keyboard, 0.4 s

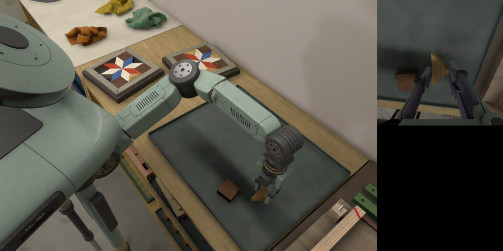R 230 810 427, 0 100 0, 71 0 -70, 33. Base. Camera 882, 0 76 65, 100 1 0

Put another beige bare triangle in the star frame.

> a53 r29 w61 x33
